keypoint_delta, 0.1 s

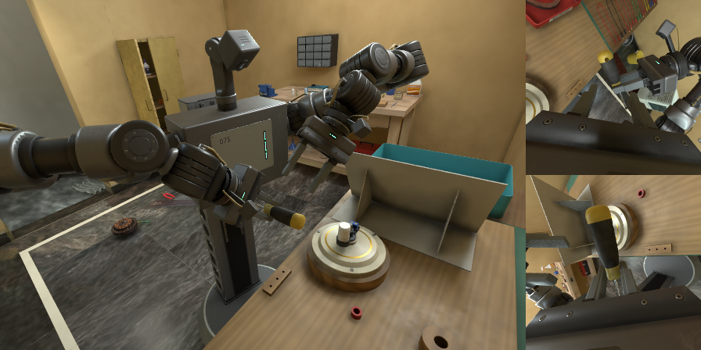R -9 331 446, 58 71 40, -46 69 -56, 23. L 59 268 462, -60 71 -37, -79 -60 12, 56. Base. Camera 634, -3 48 88, 100 7 0

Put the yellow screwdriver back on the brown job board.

R500499501491516483507485516 L497514481510491469486506536 B500500500
